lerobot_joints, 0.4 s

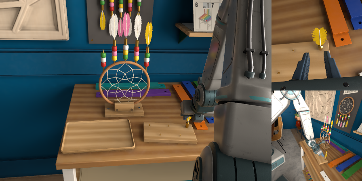R joints 47 37 0 129 -17 -25 6, 429 -354 99, 50 -34 -79, -57 -82 -1, 27. Torso joints 525. Base. Camera -22 242 590, 71 -52 -48, -56 -82 5
{"j1.pos": 46.9, "j2.pos": 37.5, "j3.pos": 0.4, "j4.pos": 129.5, "j5.pos": -17.3, "j6.pos": -24.7, "j7.pos": 6.3, "grip.pos": 25, "t1.pos": 524.9, "forward.pos": 0.0, "left.pos": 0.0, "turn_left.pos": 0.0}

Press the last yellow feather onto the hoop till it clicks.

{"j1.pos": 44.5, "j2.pos": 43.3, "j3.pos": -1.9, "j4.pos": 129.0, "j5.pos": -14.4, "j6.pos": -30.2, "j7.pos": 4.0, "grip.pos": 25, "t1.pos": 524.9, "forward.pos": 0.2, "left.pos": 0.1, "turn_left.pos": 0.0}
